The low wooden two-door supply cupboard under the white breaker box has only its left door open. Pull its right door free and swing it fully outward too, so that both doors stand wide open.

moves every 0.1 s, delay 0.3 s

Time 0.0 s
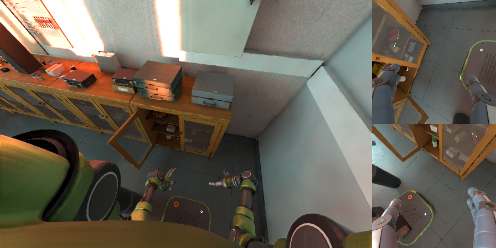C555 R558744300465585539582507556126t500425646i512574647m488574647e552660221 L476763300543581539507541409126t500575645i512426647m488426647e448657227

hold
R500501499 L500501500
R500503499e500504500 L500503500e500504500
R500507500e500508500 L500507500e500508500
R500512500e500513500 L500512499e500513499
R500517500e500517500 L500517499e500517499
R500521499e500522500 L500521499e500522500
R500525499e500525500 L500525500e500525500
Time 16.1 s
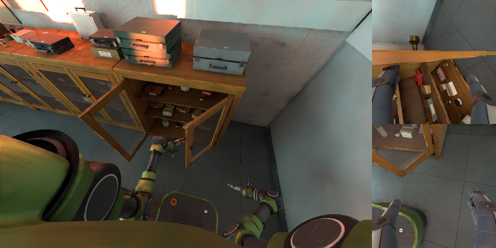C555 R594744289489585551599508508126t500425646i512574647m488574647e549660224 L492721350574557535449582476126t500575646i512426647m488426646e449661252

L550497455498503503500
L553497458498503503500
L555497461498503503500
L557497465499503503500
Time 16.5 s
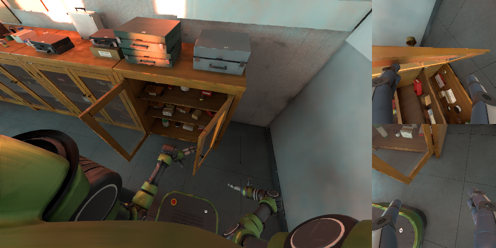C555 R594744289489585551599508508126t500425646i512574647m488574647e549660224 L508720332572561533444579476126t500575646i512427647m488426646e444660241

L559497469499502503500
L558498473498502503500
L556497478498502502500
L551498482498502502500
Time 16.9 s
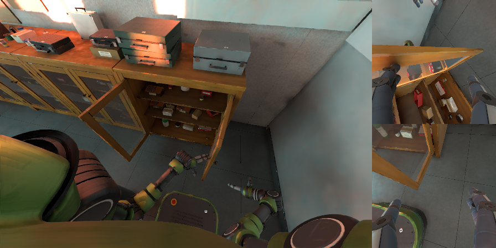C555 R594744289490585551599508508126t500425646i512574647m488574647e549660224 L528719319570565530440576476126t500575646i512427647m488426646e440660243

L545498487499502502500
L540498490499502502500
L533498493
L527498495499501501500
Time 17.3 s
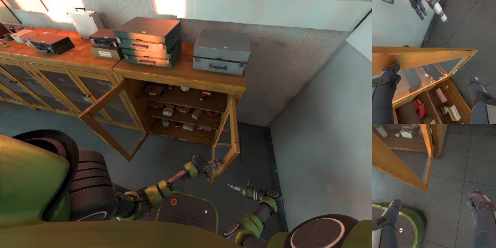C555 R594744289489585551599508507126t500425646i512574647m488574647e549660224 L547719312569567527437574475126t500575646i512427647m488426646e447661252

L519498497
L513498498500501501500
hold
L503499499
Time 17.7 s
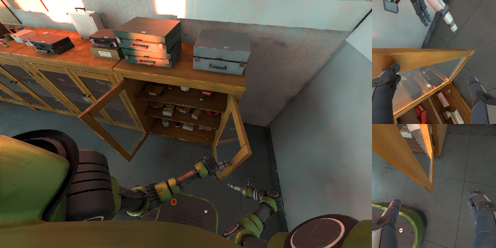C555 R594744289489585551599508507126t500425646i512574647m488574647e549660224 L558719309568569526436572475126t500575646i512427647m488426646e456660258

hold
hold
hold
L491499502499499501500
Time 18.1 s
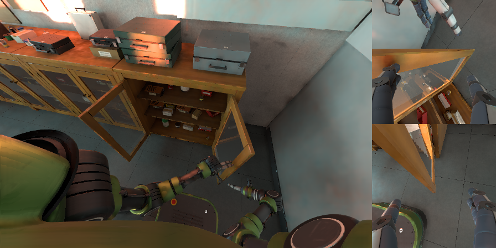C555 R594744289489585551599508508126t500425646i512574647m488574647e549660224 L561719309567570525435572476126t500575646i512427647m488426646e459660259

L481499504498497503500
L468499508497494505500
L459499511497492506500
L454499513497491507500
L453499513497491508500
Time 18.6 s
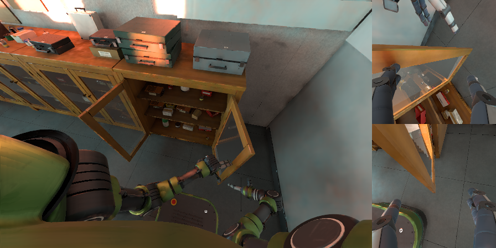C555 R594744289489585551599508508126t500425646i512574647m488574647e549660224 L557718310565571525434570474126t500575646i512427647m488426646e458660259

L454499512496491508500
L456499512496492508500
L464499510497493506500
L474499507498495505500
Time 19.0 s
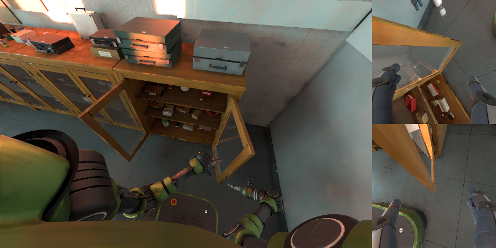C555 R594744289489585551599508508126t500425646i512574647m488574647e549660224 L542718315556578529431563464126t500575646i512427647m488426646e452660256

L485500503
L493500501
hold
hold
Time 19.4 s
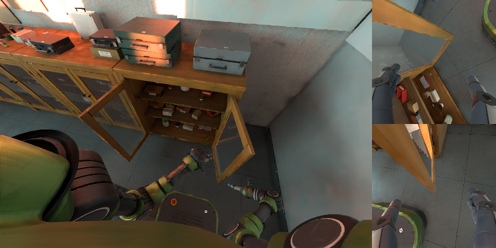C555 R594744289489585551599508508126t500425646i512574647m488574647e549660224 L530718318548583529430556456126t500575646i512427647m488426646e449661254

hold
hold
hold
hold
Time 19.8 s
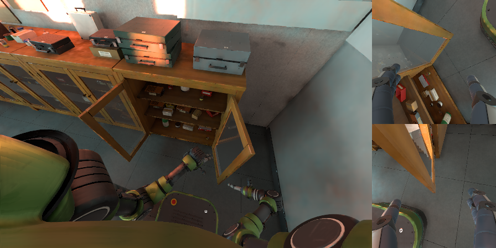C555 R594744289489585551599508508126t500425646i512574647m488574647e549660224 L529718318547583530430556456126t500575646i512427647m488426646e449661254

hold
hold
hold
hold
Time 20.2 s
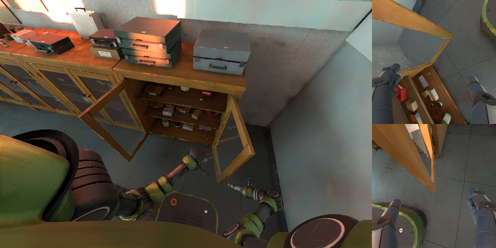C555 R594744289489585551599508508126t500425646i512574647m488574647e549660224 L529718318547583530430556456126t500575646i512427647m488426646e449661254

done
